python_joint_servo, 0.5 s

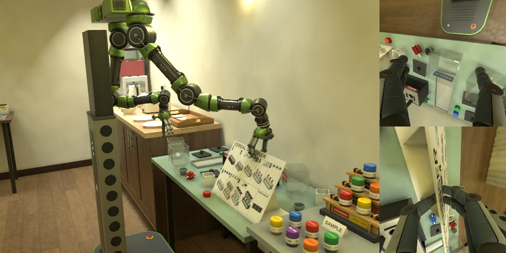R joints 42 34 53 11 -74 136, 490 -608 981, -40 -1 -92, -92 -1 40, 0, tips 0 -9 144, 12 5 145, -12 5 145. L joints -29 -20 117 -17 -105 -66, 299 85 971, -1 -36 -93, 2 93 -36, 126, tips 0 75 145, 12 -74 147, -12 -74 147. Torso joints 824. Base. Camera -429 -1952 1494, 39 89 -22, 91 -41 -4
right.servo_j([0.728, 0.588, 0.918, 0.199, -1.290, 2.372])
right.gripper.move(0.000)
right.move_thumb(0.000, -0.009, 0.144)
right.move_index(0.012, 0.005, 0.145)
right.move_middle(-0.012, 0.005, 0.145)
left.servo_j([-0.503, -0.358, 2.050, -0.298, -1.837, -1.144])
left.gripper.move(0.126)
left.move_thumb(0.000, 0.075, 0.145)
left.move_index(0.012, -0.074, 0.147)
left.move_middle(-0.012, -0.074, 0.147)
torso.move(0.824)
base.move(0.000, 0.000, 0.000)

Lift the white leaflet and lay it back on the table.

right.servo_j([0.753, 0.526, 1.053, 0.202, -1.364, 2.361])
right.gripper.move(0.001)
right.move_thumb(0.000, 0.015, 0.128)
right.move_index(0.012, -0.016, 0.134)
right.move_middle(-0.012, -0.016, 0.134)
left.servo_j([-0.503, -0.359, 2.051, -0.298, -1.837, -1.144])
